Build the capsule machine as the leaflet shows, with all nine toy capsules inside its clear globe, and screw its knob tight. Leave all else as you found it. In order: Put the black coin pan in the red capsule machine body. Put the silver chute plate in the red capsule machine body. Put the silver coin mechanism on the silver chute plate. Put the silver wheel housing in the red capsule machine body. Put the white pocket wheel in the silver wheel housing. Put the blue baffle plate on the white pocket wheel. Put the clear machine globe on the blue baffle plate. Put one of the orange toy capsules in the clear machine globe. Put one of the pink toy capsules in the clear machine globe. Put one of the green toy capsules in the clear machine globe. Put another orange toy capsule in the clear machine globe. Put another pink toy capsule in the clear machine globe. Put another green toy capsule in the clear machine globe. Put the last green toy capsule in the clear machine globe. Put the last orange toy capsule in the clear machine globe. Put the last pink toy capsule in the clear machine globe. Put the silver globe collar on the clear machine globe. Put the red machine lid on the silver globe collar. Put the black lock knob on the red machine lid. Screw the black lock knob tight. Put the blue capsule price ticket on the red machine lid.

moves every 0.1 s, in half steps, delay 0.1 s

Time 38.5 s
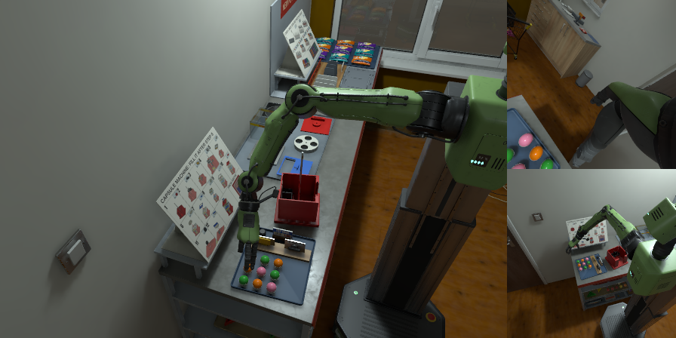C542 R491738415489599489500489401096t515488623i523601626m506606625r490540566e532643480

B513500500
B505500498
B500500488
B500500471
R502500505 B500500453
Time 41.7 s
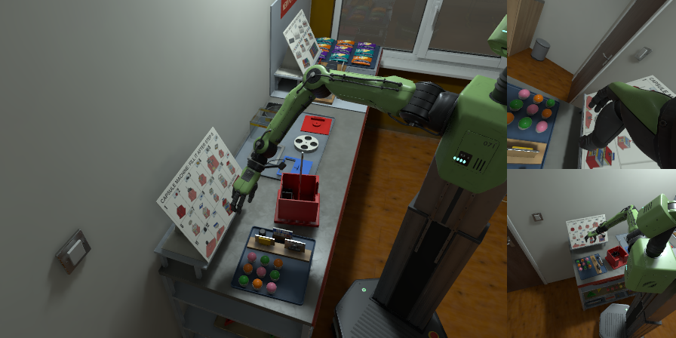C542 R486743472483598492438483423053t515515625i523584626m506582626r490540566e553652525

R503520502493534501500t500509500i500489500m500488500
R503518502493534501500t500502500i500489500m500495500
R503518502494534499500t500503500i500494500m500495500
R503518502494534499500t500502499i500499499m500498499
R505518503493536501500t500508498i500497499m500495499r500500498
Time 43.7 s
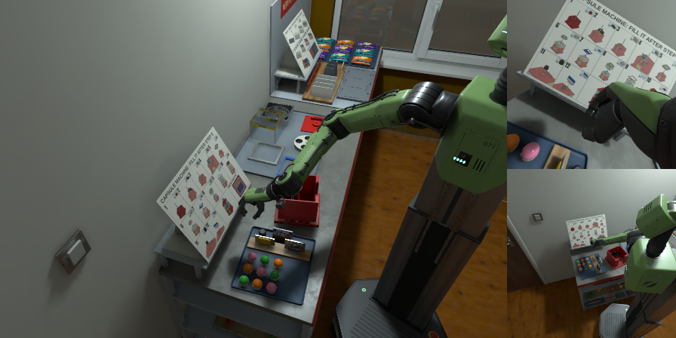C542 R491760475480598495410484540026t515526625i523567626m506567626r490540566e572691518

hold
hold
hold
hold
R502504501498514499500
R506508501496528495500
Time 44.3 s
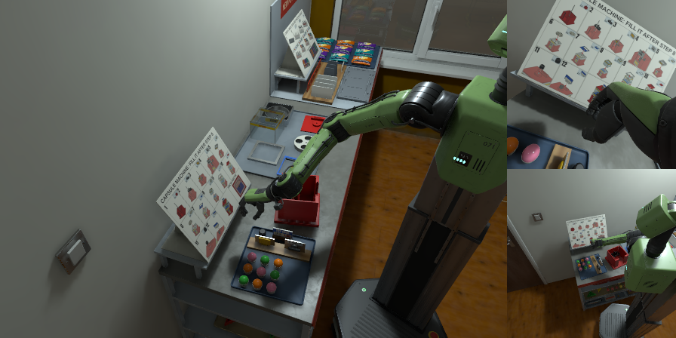C542 R491760475480598495410484542026t515526625i523567626m506567626r490540566e572692517

R507510499496536495500
R505510498496536495500
R504510500496536495500
R506510501496534495500
R507510499496534495500
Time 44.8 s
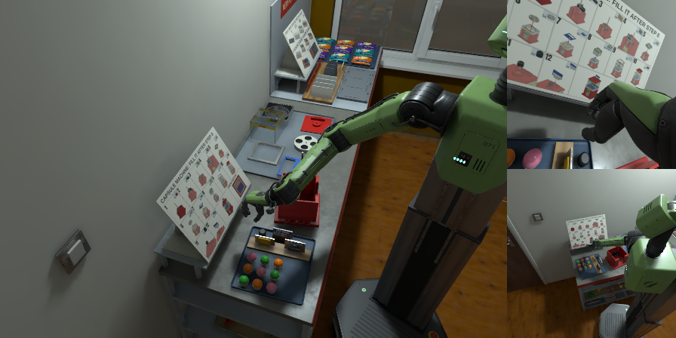C542 R492763475483599497428490568026t515526625i523567626m506567626r490540566e572699508

R507508499496536495500
R507508499497536494500
R507508499498536495500
R508510498497534496500
R508510498497534496500
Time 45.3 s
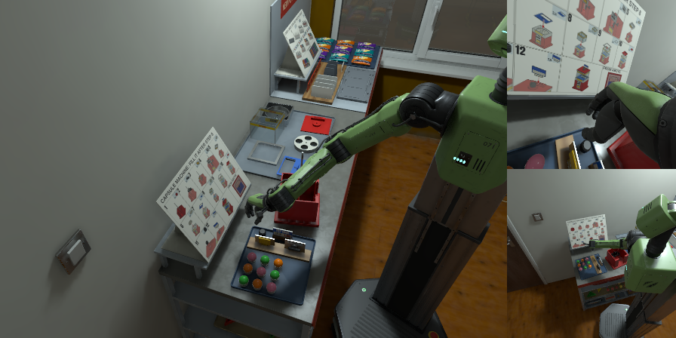C542 R495765475487599498453495588026t515526625i523567626m506567626r490540566e570704498

R511510497498536495500
R509508496500536496500
R509508496500536496500
R509508496500534496500
R510508494500534496500
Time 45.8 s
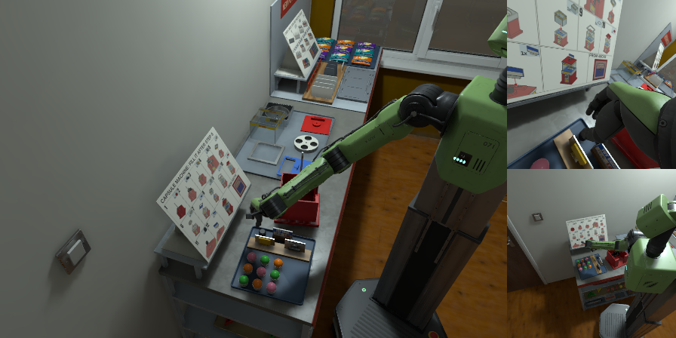C542 R497768474490600501483497599026t515526625i523567626m506567626r490540566e566705487

R511508492501536498500
R511506492501536498500
R511508492504534497500
R511506492504530497500
R510504494504526497500
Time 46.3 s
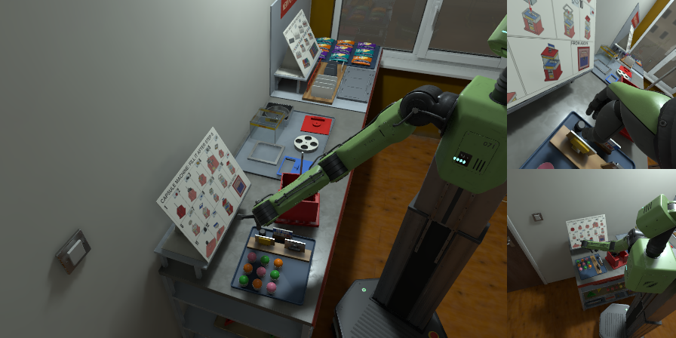C542 R500770472494600505514496599026t515526625i523567626m506567626r490540566e562705477

R508504493503522499500
R507504495503516499500
R504502497501508498500
hold
hold
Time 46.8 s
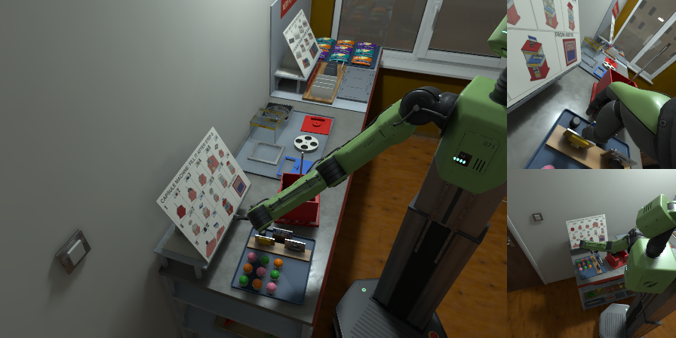C542 R502771471496600508529494596026t515526625i523567626m506567626r490540566e560704472

hold
hold
hold
R499500502
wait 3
R500504500
R500516500e500516500
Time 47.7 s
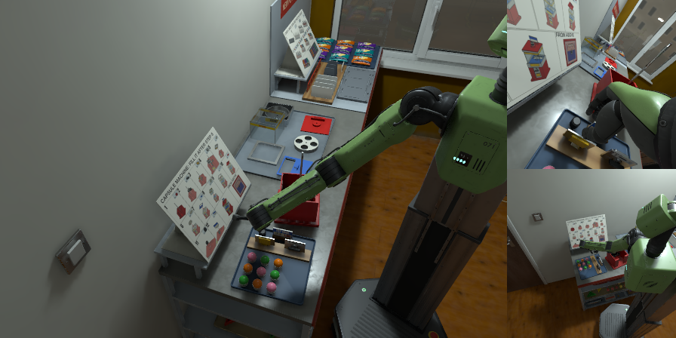C542 R501771471496600508528494596026t515526625i523567626m506567626r490540566e560703472

R500532500e500532500
R500538500e502542501
R498532499e500534500
hold
hold
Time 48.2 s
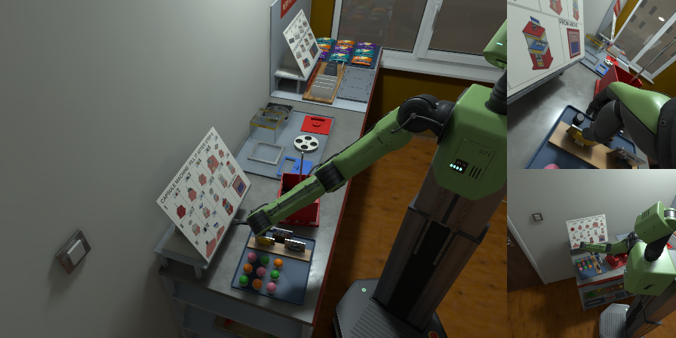C542 R501779471496600508528494596026t515526625i523567626m506567626r490540566e560711472

R503498499
hold
hold
R500502500
R500508500e500508500
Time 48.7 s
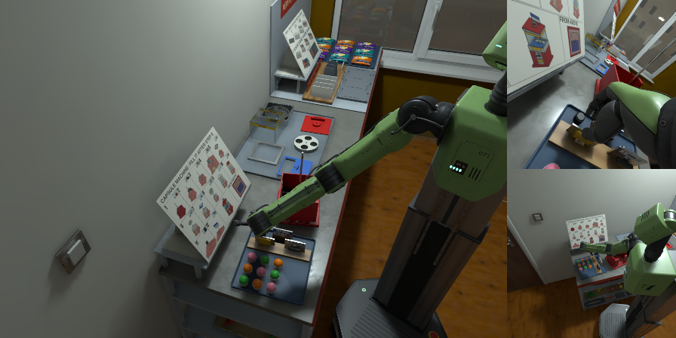C542 R501779471496600508528494596026t515526625i523567626m506567626r490540566e560711472

R500520500e500520500
R500526500e500528500
R500520500e500522500
hold
R500500500
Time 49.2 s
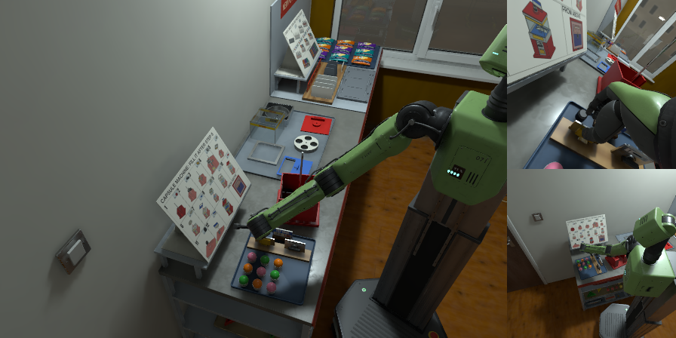C542 R501783471496600508528494596026t515526625i523567626m506567626r490540566e560716472

hold
hold
hold
R502500492498500495500
R503502486499500490500
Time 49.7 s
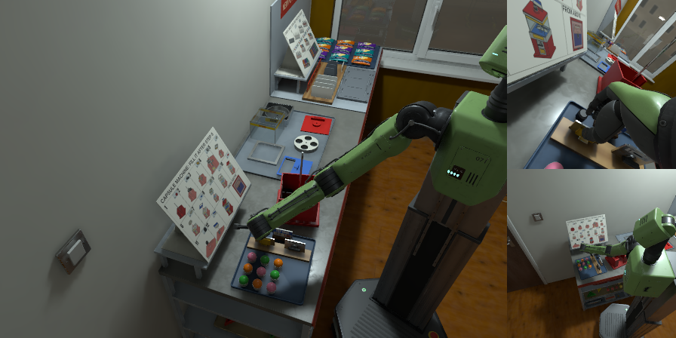C542 R501783471496600508528494596026t515526625i523567626m506567626r490540566e560715472

R502514488496500491500
R501528494496500495500
R501530498496500500500
R501524498
R500514500
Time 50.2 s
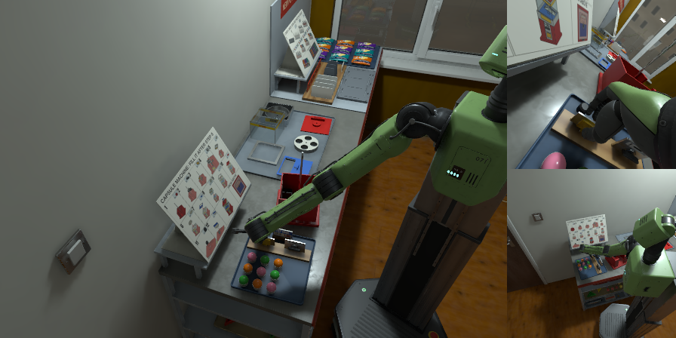C542 R502788469501600504528495596026t515526625i523567626m506567626r490540566e558714467

R500504500500500500500
hold
R500500500500500500500t500505500i500494500m500495500
R500500500t500506500i500493500m500494500
Ri500492499m500494499
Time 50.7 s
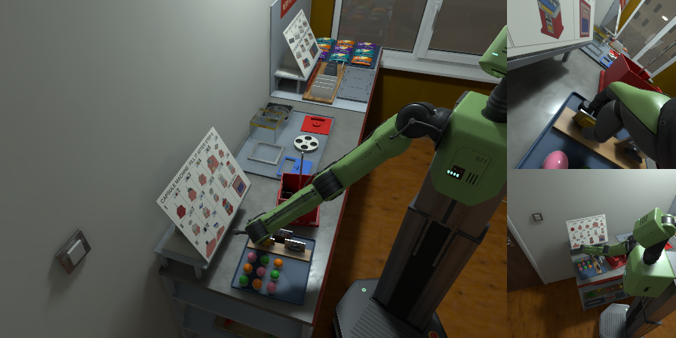C542 R502790469501600504528496596018t515530625i523563626m506563626r490540566e558714467

Rt500505499i500492499m500494499
Rt500505500i500494500m500494500
Ri500495500
Rt500501500i500500499m500495500
Rt500506498i499495498m500497498
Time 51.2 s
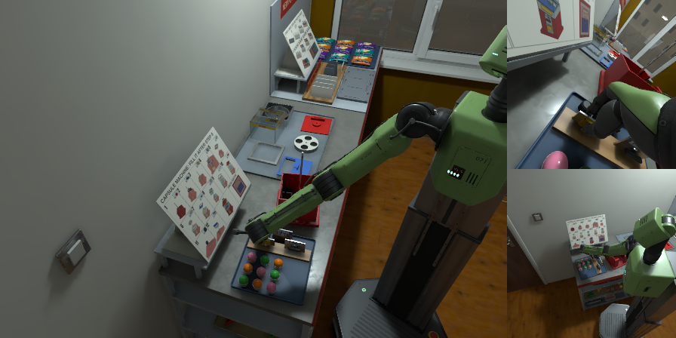C542 R502789469501600504528496596008t515534625i524557626m506557626r490540566e558714467

Rt501517494i498490497m500493496r500500497
Rt503526489i497485495m499489493
R501498498t503527488i497485494m499487493r500500497
R499490497t503528488i496484493r500500497
R499478497503500499500t503527488i496484493r500500497
